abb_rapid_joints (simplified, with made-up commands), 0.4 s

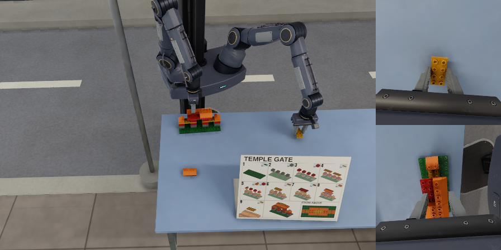R joints -44 21 -36 135 -15 31 130, 300 -167 142, 0 0 -100, -96 29 0, 41. L joints 6 56 -11 73 -14 48 -20, 574 309 46, 1 1 -100, -29 -96 -1, 31. Torso joints 517. Base. Camera 1223 -511 1185, -61 21 -77, 35 94 -2
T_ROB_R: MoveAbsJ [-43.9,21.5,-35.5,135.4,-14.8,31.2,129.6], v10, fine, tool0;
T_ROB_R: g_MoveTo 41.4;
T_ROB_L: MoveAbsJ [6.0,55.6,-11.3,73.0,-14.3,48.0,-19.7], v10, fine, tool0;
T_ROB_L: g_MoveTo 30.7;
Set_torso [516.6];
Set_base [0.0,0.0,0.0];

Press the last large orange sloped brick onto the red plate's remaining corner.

T_ROB_R: MoveAbsJ [-29.8,28.4,-32.4,120.6,-9.4,35.7,116.1], v300, fine, tool0;
T_ROB_L: MoveAbsJ [-3.6,48.5,-9.2,89.5,-19.7,43.0,-22.6], v300, fine, tool0;
T_ROB_L: g_MoveTo 1.5;
